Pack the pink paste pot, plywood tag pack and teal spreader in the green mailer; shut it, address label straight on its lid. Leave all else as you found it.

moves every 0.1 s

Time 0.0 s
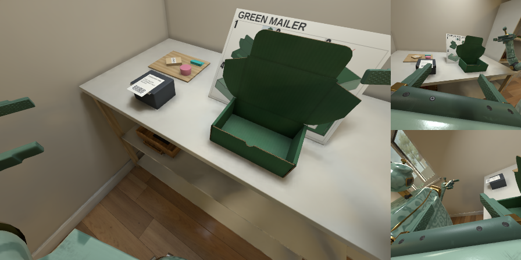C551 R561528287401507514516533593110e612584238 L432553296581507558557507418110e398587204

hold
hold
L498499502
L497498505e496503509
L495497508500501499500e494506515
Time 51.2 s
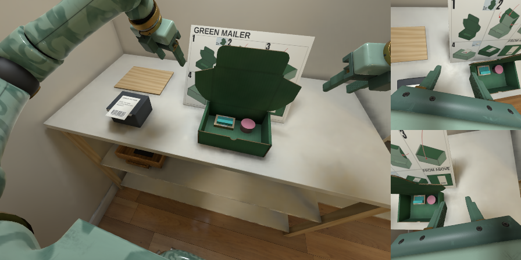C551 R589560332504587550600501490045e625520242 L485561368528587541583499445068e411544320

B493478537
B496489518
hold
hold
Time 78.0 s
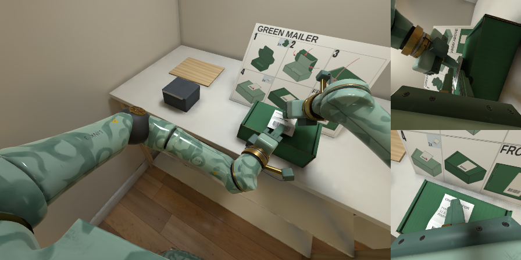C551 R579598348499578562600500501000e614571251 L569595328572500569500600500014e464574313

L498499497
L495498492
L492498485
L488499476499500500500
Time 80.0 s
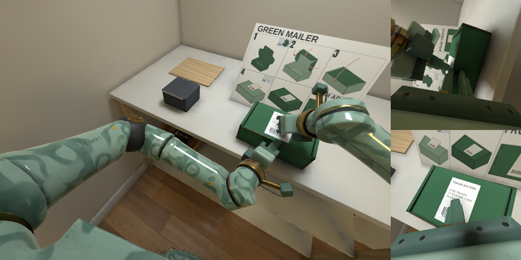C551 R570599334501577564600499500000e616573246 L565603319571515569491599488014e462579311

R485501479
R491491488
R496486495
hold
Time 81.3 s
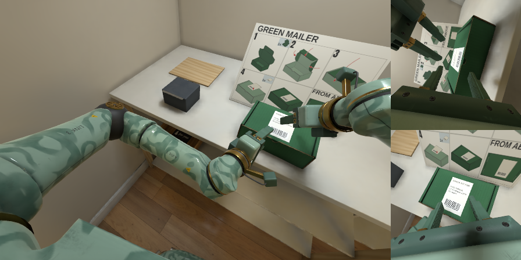C551 R575585327500579561600500500060e622565243 L553595321575520563489598482060e447572317

R542480491 L464474515493507503500
R541481491 L469478512494505502500
R539483492 L478485509496504501500
R532486493 L489492504498502501500
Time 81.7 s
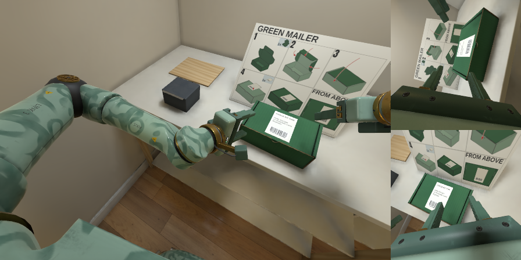C551 R593576324500579561600500500060e629559232 L540586326579528555484595474060e430557321

R523490495 L496497501
R512495497 L499499500
R503498499
hold
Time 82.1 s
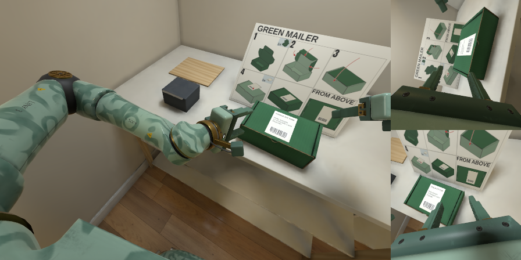C551 R600574323500579561600500500060e631556229 L538585326579529555483595474060e428556321

hold
hold
hold
hold
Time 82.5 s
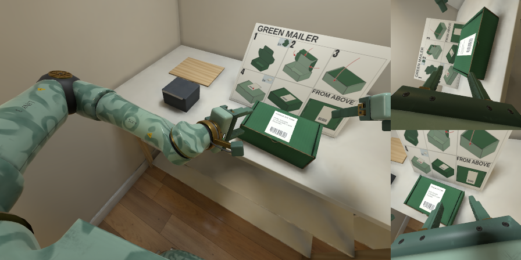C551 R600574323500579561600500500060e631556229 L538585327579529555483595474060e428556321

hold
hold
hold
hold
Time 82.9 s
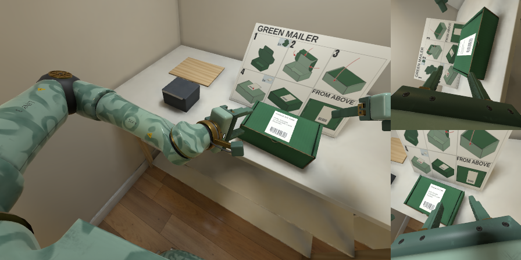C551 R600574323500579561600500500060e631556229 L538585327579529555483595474060e428556321

done
